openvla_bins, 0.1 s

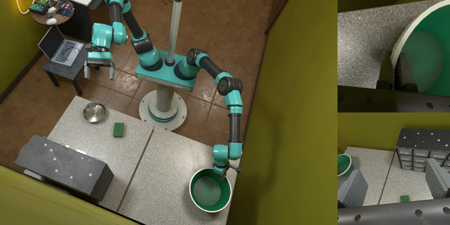R -301 -156 979, -3 100 -4, -100 -3 -5, 94. L 311 375 1311, 16 84 52, -65 49 -58, 8. Camera 1408, 8 -45 -89

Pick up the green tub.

128 128 128 128 128 128 255 128 126 125 127 127 128 1
